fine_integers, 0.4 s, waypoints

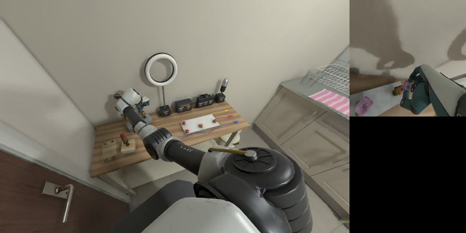R 671 -212 125, 1 1 -100, 72 -70 0, 12, tips 18 28 107, 18 64 108, 6 45 63, -10 43 56, -22 42 51. Base. Head -36 47. Camera 56 -49 697, 55 -40 -74, -59 -81 0
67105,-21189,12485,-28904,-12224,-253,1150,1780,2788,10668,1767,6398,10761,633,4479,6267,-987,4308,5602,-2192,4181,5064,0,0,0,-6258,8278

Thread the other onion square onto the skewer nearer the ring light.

67059,-21157,9451,-28881,-12218,-191,0,1885,3729,10221,1951,5338,10337,633,4481,6258,-997,4330,5598,-2124,4101,5128,2,4,-3,-6252,8280
